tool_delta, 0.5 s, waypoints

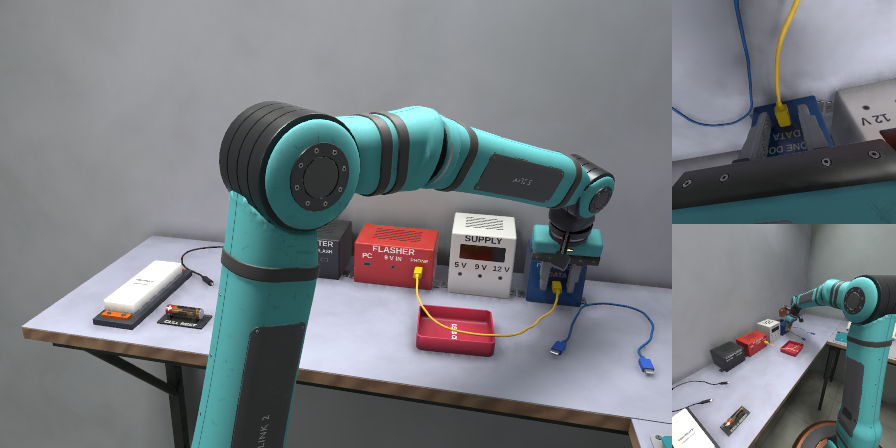R 411 488 979, 9 94 33, -97 1 23, 36. Camera 543, 0 36 93, 100 0 0

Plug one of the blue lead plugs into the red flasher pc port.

R514500456520502556500
